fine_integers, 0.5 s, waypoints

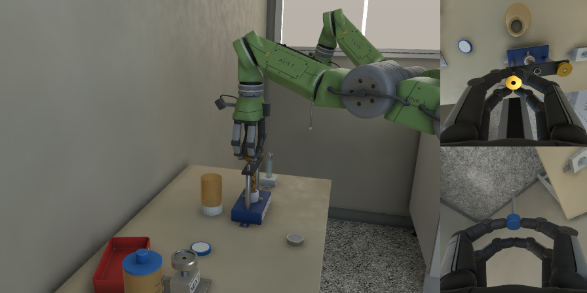R 536 -414 250, 31 -15 -94, 43 90 0, 17, tips 19 -16 131, 18 17 131, -18 5 130, -18 -6 130. L 529 68 183, 0 0 -100, 7 -100 0, 3, tips 19 9 146, 18 -10 146, -18 -9 146, -18 8 146. Base. Camera 119 941 519, 47 -83 -31, -87 -49 0
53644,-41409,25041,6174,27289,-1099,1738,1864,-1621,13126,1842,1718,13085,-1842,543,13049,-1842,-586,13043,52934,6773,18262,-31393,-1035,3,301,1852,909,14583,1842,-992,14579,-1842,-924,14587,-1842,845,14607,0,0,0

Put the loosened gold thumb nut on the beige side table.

53647,-41397,25058,6174,27292,-1098,269,1853,-232,12342,2142,-582,11585,-1842,-1535,11539,-1842,1434,11537,51614,6335,18299,-31300,2429,33,0,1777,688,14487,1842,-595,14463,-1842,-509,14380,-1842,520,14503,15,20,2
